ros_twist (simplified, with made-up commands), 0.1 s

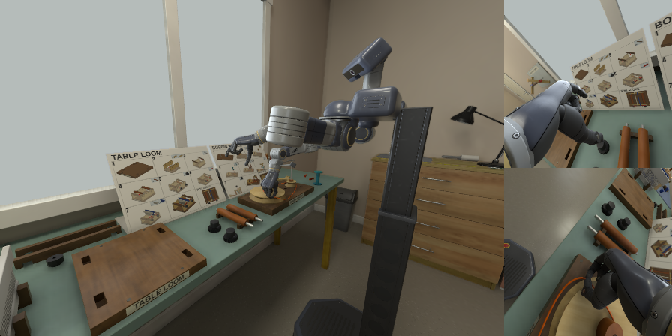R 395 140 72, 0 -25 -97, 0 97 -25, 0, tips 18 40 107, 19 52 108, 7 45 63, -10 43 56, -22 42 51. L 461 340 300, 39 13 -91, -76 -51 -40, 57, tips 15 2 124, 15 -96 125, 6 -44 74, -10 -40 66, -22 -39 60. Base. Camera -133 910 438, 65 -73 -21, -75 -66 0

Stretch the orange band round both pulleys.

right_twist: {linear: {x: -0.083, y: -0.036, z: -0.009}, angular: {x: 0.00, y: 0.00, z: 0.00}}
right_gripper: {position: 0.000}
right_thumb: {thumb_x: 0.000, thumb_y: 0.000, thumb_z: 0.000}
right_index: {index_x: 0.000, index_y: 0.000, index_z: 0.000}
right_middle: {middle_x: 0.000, middle_y: 0.000, middle_z: 0.000}
right_ring: {ring_x: 0.000, ring_y: 0.000, ring_z: 0.000}
right_little: {little_x: 0.000, little_y: 0.000, little_z: 0.000}
left_twist: {linear: {x: 0.000, y: 0.000, z: 0.000}, angular: {x: 0.00, y: 0.00, z: 0.00}}
left_gripper: {position: 0.057}
left_thumb: {thumb_x: 0.000, thumb_y: 0.000, thumb_z: 0.000}
left_index: {index_x: 0.000, index_y: 0.000, index_z: 0.000}
left_middle: {middle_x: 0.000, middle_y: 0.000, middle_z: 0.000}
left_ring: {ring_x: 0.000, ring_y: 0.000, ring_z: 0.000}
left_little: {little_x: 0.000, little_y: 0.000, little_z: 0.000}
cmd_vel: {linear: {x: 0.000, y: 0.000}, angular: {z: 0.00}}
